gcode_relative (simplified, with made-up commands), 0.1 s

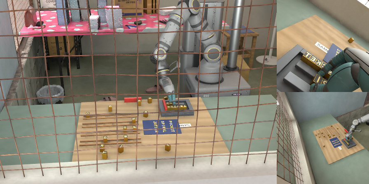R 377 -249 48, 0 25 -97, 100 -3 -1, 9, tips 13 24 104, 13 53 105, 5 38 52. Base. Camera 1624 -494 743, -89 7 -45, 8 100 -1

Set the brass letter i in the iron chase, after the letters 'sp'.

G91 G1 X0.0 Y0.0 Z0.0 A0.0 B0.0 C0.0 S8.8
M100 (thumb) -0.1 1.6 0.0
